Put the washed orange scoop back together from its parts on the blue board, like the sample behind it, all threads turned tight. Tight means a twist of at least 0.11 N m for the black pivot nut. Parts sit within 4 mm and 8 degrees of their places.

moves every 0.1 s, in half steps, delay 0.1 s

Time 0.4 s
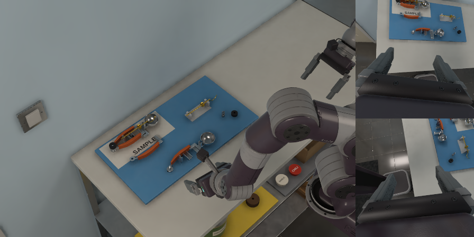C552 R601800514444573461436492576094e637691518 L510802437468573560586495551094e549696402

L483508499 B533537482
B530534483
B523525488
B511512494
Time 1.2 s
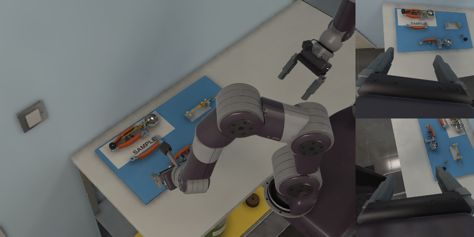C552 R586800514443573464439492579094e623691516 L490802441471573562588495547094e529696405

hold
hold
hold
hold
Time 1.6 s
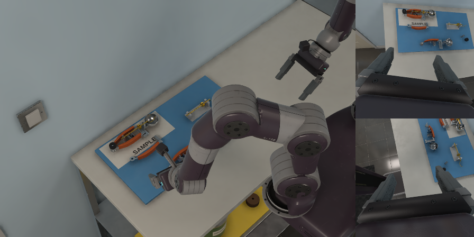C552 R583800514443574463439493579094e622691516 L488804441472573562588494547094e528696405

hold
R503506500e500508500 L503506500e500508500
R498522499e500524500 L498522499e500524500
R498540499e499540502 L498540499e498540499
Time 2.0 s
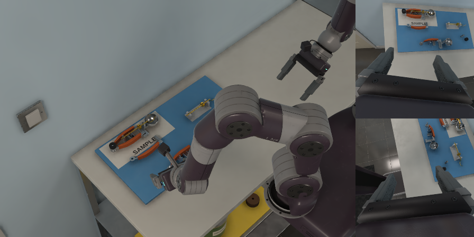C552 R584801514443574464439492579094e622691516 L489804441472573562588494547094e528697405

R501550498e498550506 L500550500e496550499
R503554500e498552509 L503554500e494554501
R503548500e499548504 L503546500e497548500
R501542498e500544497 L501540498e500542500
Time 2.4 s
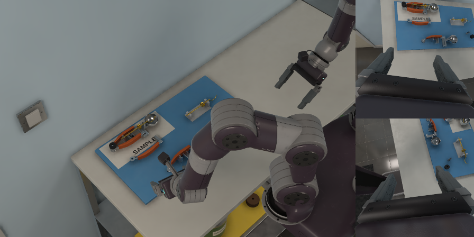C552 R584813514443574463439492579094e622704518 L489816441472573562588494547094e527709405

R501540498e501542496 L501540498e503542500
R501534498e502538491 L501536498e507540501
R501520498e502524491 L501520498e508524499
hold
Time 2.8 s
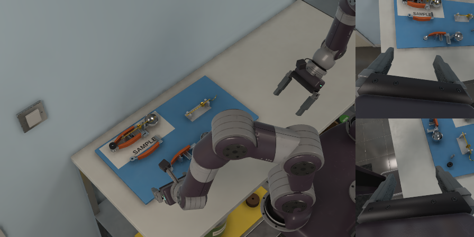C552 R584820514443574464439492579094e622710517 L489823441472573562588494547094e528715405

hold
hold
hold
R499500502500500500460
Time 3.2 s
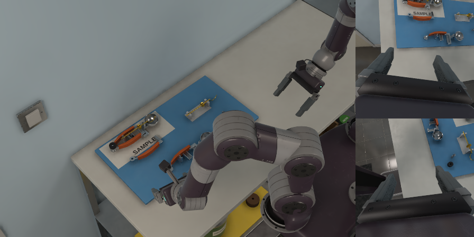C552 R584820514443574463439492579094e622711516 L489823441472573562588494547094e528716405

R485506509501500498460
R468516518501500496460
R449532531499504492480
R435546543497510490500
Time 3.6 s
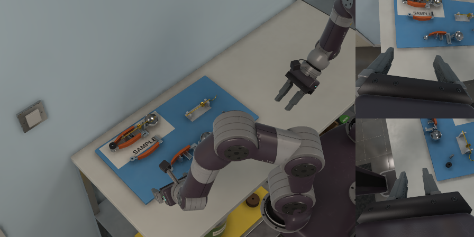C552 R578824518445576464440495580034e617714519 L489823441472573562588494547094e528716405

R426554548497514490500
R423556548497518490500
R422556550497522490500
R422552550499524492500
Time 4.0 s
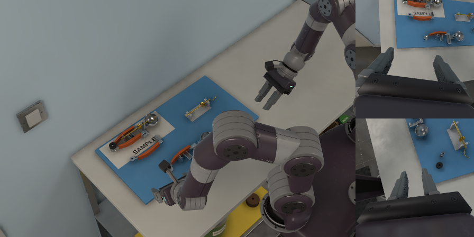C552 R561836528448579467449502586034e604726525 L489824441472573562588494547094e528716405

R419542550501526496500
R418534547504526498500
R430520539504518501500
R449508528505510504500
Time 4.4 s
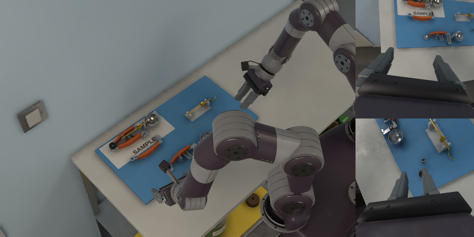C552 R545844537446580476463502593034e595735526 L489824441472573562588494547094e529716405

R472500516505506504500
R491498505
hold
hold
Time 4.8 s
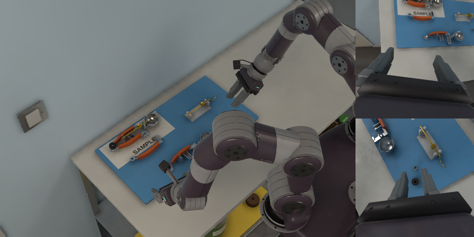C552 R541844539444580479465500594034e593736526 L489823441472573562588494547094e529716405

hold
hold
R503498500
hold
hold
R503498500
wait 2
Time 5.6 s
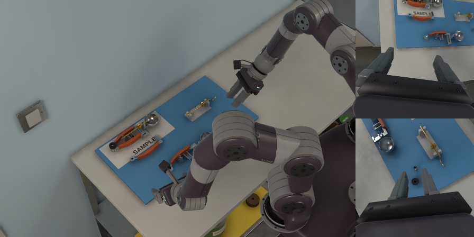C552 R541844539444580479465500594034e593736526 L489824441472573562588494547094e528716405

R489522494
R478544490499502502500
R478554490
R482550493
R493544497
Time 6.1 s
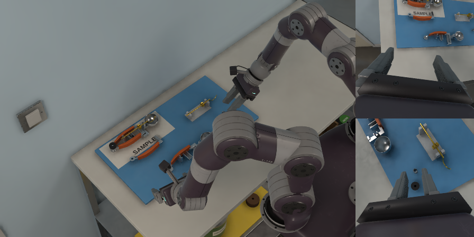C552 R538851538443580479466501594034e590743526 L489824441472573562588494547094e528716405

R500534497
R501518498
R501506498
hold
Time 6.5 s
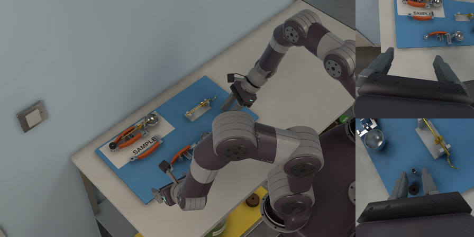C552 R536859537443580479466501594034e588749528 L489823441472573562588494547094e528716405

hold
R503498500500500500474
hold
hold
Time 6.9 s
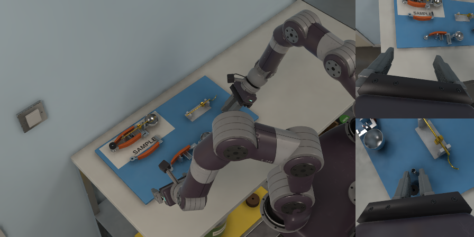C552 R536859537443580479466501594010e588749528 L489824441472573562588494547094e528716405

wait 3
R498480493500496500500
R494462485501490498500
R487458472506474492500
R484468459510458485500
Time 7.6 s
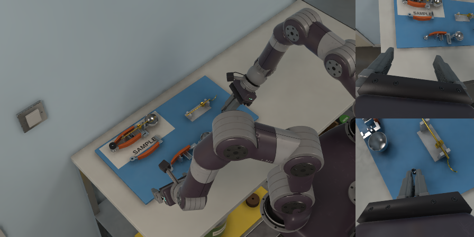C552 R536855536444580478463500593010e587746526 L489824441472573562588494547094e528716405

R482474455516446477500 L501498498
R483480453522440472500
R482484455531440468500
R479486455537440466500
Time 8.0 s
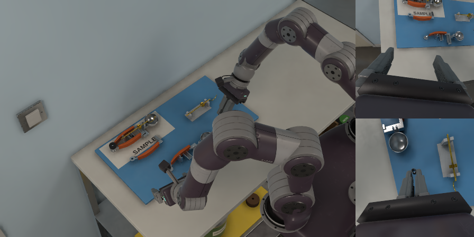C552 R532850528466589471433498574010e581740518 L488823441472573562588494547094e528716405

R477488456545440469500
R474490456551440472500
R469490455556440475500
R463490457559442481500
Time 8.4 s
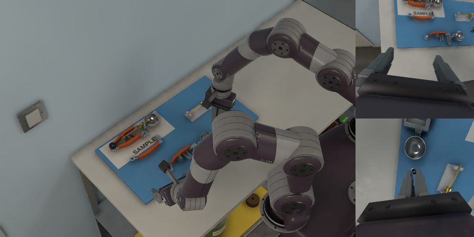C552 R525847517498600497406499534010e568738497 L488824441472573562588494547094e529716405

R461492459561444487500
R461494459561444495500
R457494458558442501500
R454496458555442505500
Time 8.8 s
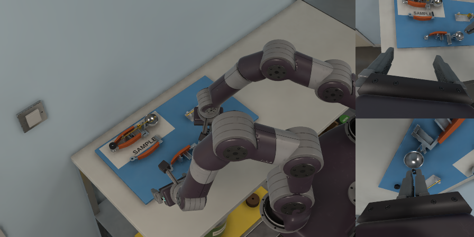C552 R517846508498592538400501494010e563740477 L488824441472573562588494547094e529716405

R454498458547444512500
R457502458540444514500
R460506460532446518500
R464512461523450516500
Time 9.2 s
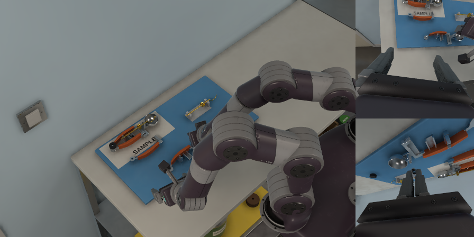C552 R507846500472575560411502455010e562745465 L488824441472573562588494547094e529716405

R470518463513460513500
R478522470507472511500
R489516481
R498506493500494503500
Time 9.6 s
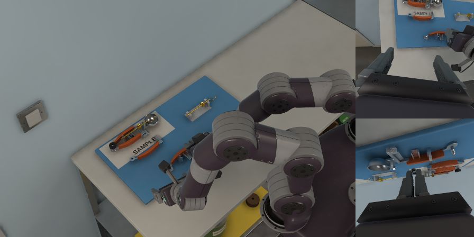C552 R501850493452567556424500435010e561749462 L488824441472573562588494547094e529716405

hold
hold
hold
hold
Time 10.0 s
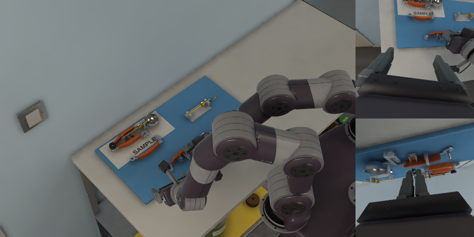C552 R501850493451567556425500434010e561749462 L488824441472573562588494547094e529716405

R502500497
R502502497498500499500
R501506498
R503510500
R503514500
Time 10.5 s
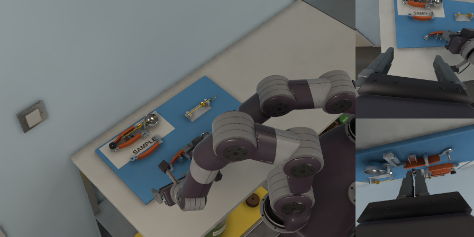C552 R501852492451568555425500434010e561751462 L488824441472573562588494547094e529716405

R503516500
R503516500
R503516500
R503512500
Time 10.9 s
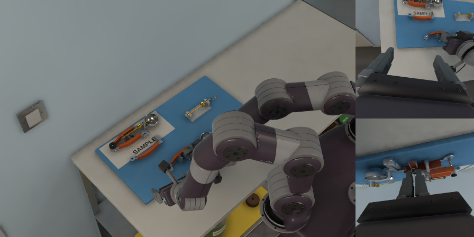C552 R501855492451568555425500434010e560754462 L488824441472573562588494547094e529716405

R503508500
hold
hold
hold
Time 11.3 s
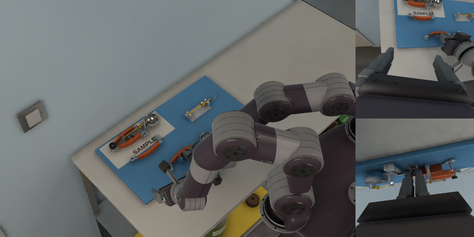C552 R501857492451568555425500434010e560755462 L488823441472573562588494547094e529716405

R503498500500500500510
hold
hold
hold
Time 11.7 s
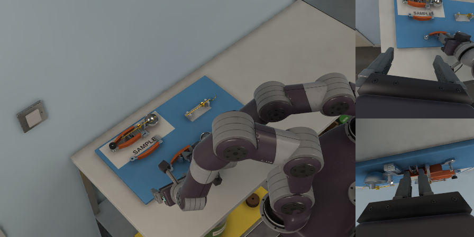C552 R501857492451568555425500434020e560755462 L488824441472573562588494547094e529716405

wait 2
R502476501
R500454503499506502500
R496444512495524503500
R493450518488542503500
R491462521475552503500
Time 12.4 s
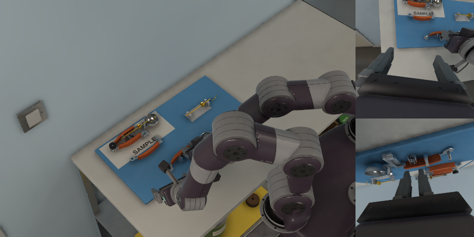C552 R500849494456568558418497443020e561748463 L489823441472573562588494547094e529716405

R491474518465558503500
R489484517455558502500
R486488514446556503500
R483492512438552507500
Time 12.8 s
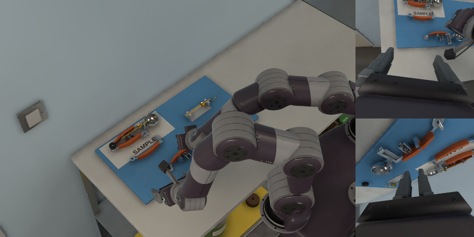C552 R498844497476581554404487477020e560747467 L488824441472573562588494547094e529716405

R480496509434548512500
R474496510431544516500
R470498509427540521500
R467500507426536525500
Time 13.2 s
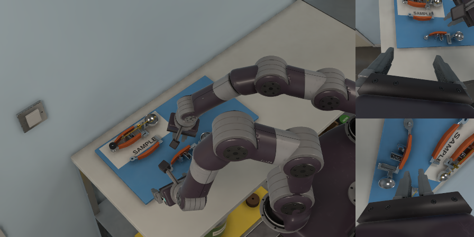C552 R492843500482597515405479525020e560748484 L488823441472573562588494547094e529716405

R464500507428534529500
R464502507431534532500
R463502508434534537500
R464504507440536539500
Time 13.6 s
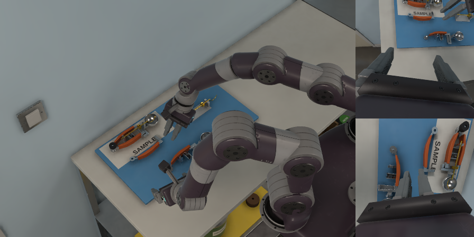C552 R484844501461589474420482557020e562755498 L488823441472573562588494547094e529716405

R467508507446536539500
R471512508459530532500
R478516505473522524500
R488512503485514516500
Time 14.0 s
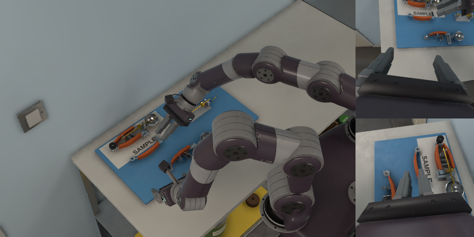C552 R478845502437567460438487577020e563763503 L488823441472573562588494547094e529716405

hold
hold
hold
hold
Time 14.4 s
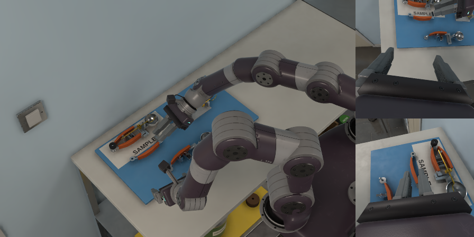C552 R475847503430560460443489582020e563767504 L488824441472573562588494547094e529716405

hold
R504498498
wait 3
R498506496500498500512
R491516493
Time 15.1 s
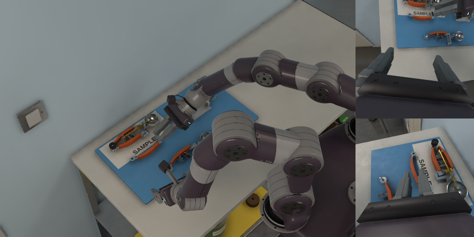C552 R475848502431560460443489581028e563767503 L488823441472573562588494547094e529716405

R486524492501500498500
R488522493503500500500
R494522495
R497522498
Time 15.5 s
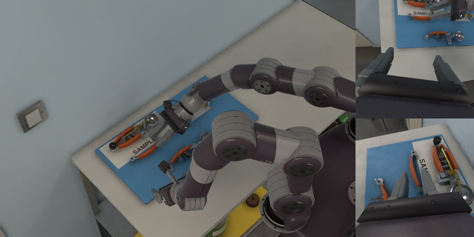C552 R472853501431561460442488581032e562774502 L488824441472573562588494547094e529716405

R498524499
R501524498
R503514500
hold
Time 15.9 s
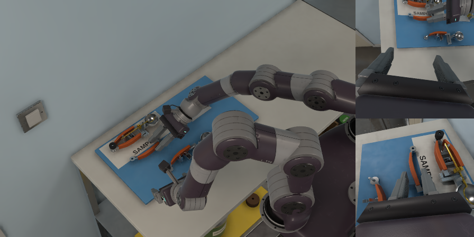C552 R472858501431561460442488581032e562780502 L488824441472573562588494547094e529716405

R503498500
hold
R503498500500500500468
hold
hold
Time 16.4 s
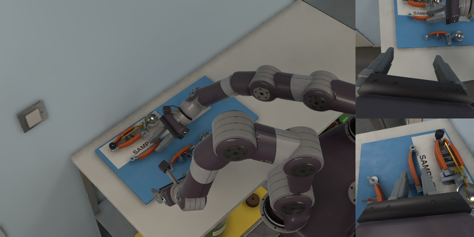C552 R472858501431561460442488581010e562780502 L488824441472573562588494547094e529716405

hold
hold
hold
R514482496500500497500
R526464490497498495500
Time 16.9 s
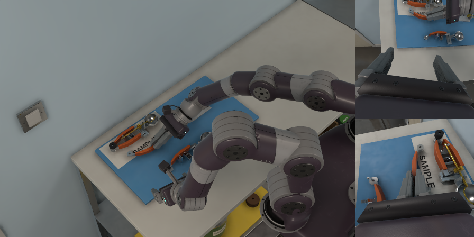C552 R472858501431561460442488581009e562780502 L488824441472573562588494547094e529716405

R549448480495494493500
R572448473495492493500
R592454468495490493500
R600464465492490494500
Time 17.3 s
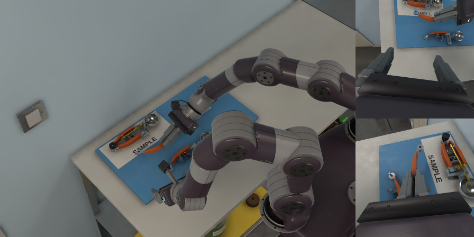C552 R485847496436562456439493579009e565759502 L488824441472573562588494547094e529716405

R600480465492492494500
R593498467494494495500
R570516474495494496500
R544526484495496496500
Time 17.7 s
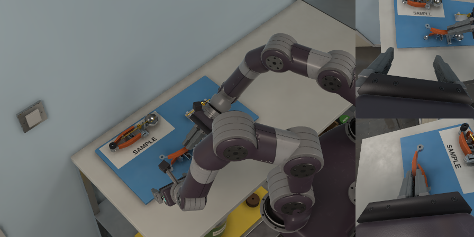C552 R502846490439562451436498577009e569750503 L489823441472573562588494547094e528716405

R523520493
hold
hold
R503498500
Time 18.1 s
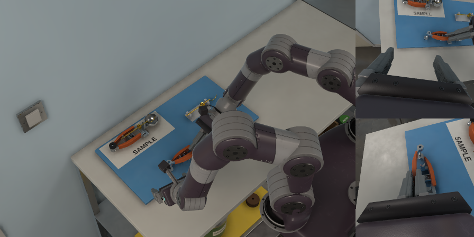C552 R506849489441562449435500576009e569751504 L488824441472573562588494547094e528716405

hold
R502498501502498501500
R502498501500494503500
R504502501500494503500
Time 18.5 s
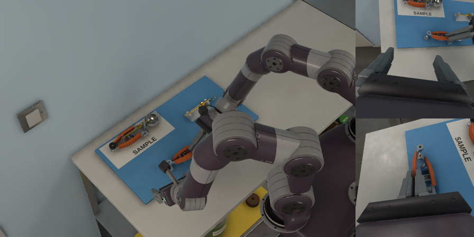C552 R506849489441562449434500575009e569752504 L488824441472573562588494547094e528716405

R504506501
R503512500
R503516500
R503518500
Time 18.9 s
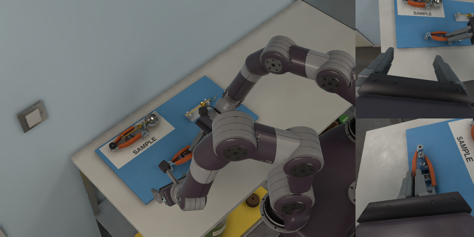C552 R506852489442562448433499574009e569755504 L488824441472573562588494547094e528716405

R503518500
R502516501
R502514501
R504512501499500502500
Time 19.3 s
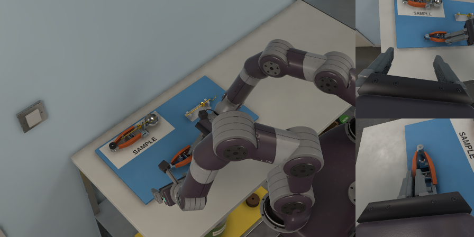C552 R506856489442562448433499574009e568757505 L488824441472573562588494547094e528716405

R503510500498500503500
hold
hold
hold
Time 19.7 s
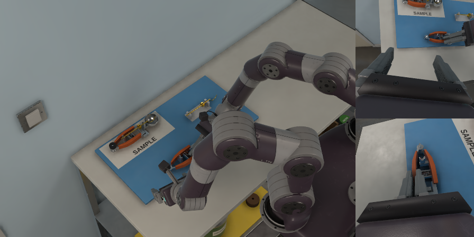C552 R506858489441561447433499574009e568760505 L488824441472573562588494547094e528716405

hold
R503498500500500500510
R503498500500500500509
hold
hold
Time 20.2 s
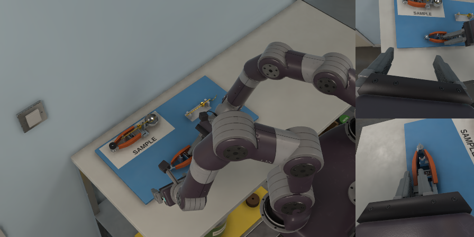C552 R506858489441561447433499574018e568760505 L488824441472573562588494547094e528716405

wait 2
R505480504502500501500
R506460512
R507448536503502502500
R511446560507502503500
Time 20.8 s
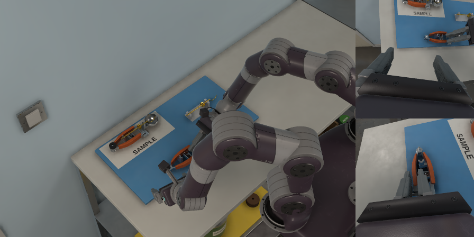C552 R507851492440561448433498574018e570754507 L488824441472573562588494547094e528716405

R515450581510502503500
R516460592510502503500
R515470599513504503500
R514478601513504503500
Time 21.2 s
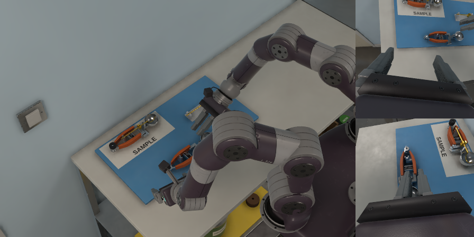C552 R509843511438563454435490575018e576748514 L488824441472573562588494547094e528716405

R514486601514504501500
R514494601516502502500
R511506598519500502500
R507516590520498501500
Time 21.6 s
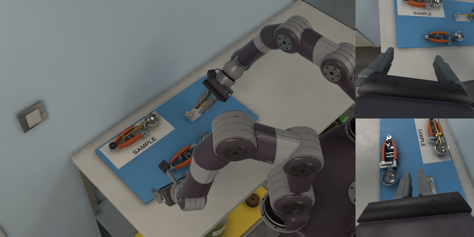C552 R511841529436566461436482575018e580749520 L488823441472573562588494547094e528716405

R501524570517498501500
R496526543512498502500
R498518519
hold
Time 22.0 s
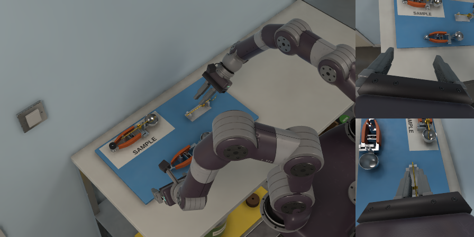C552 R511846542436570467435475571018e582756526 L488823441472573562588494547094e529716405

hold
hold
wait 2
R500498500
hold
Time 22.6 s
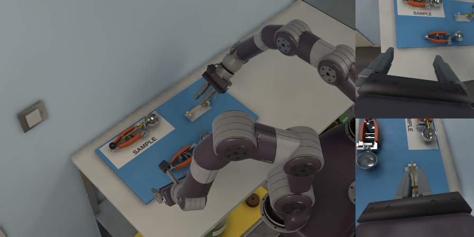C552 R511847542436570467435474571018e582757526 L488823441472573562588494547094e528716405

hold
hold
R492516491500502500503
R484534485
R487542487502502501500
